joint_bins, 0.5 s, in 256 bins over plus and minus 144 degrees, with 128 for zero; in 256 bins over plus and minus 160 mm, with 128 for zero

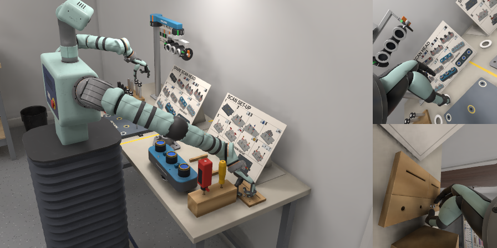R joints 56 46 -87 42 65 -73 91, 518 -532 813, -36 -35 -87, 70 -72 0, 9, tips 14 24 91, 14 55 92, 6 37 62. L joints 48 88 -42 127 86 -76 74, 442 300 1091, 0 1 -100, -100 9 0, 40, tips 13 -3 105, 13 -75 105, 6 -37 62. Torso joints 331. Base. Camera -284 -1411 1746, 45 77 -46, 86 -50 1

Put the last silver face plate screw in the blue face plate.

128 128 128 127 128 128 128 6 128 132 128 128 124 128 128 128 128 128 128 128 128 128 128 128 126 128 128 128 128 128 128 128 128 128 128 128 128 128
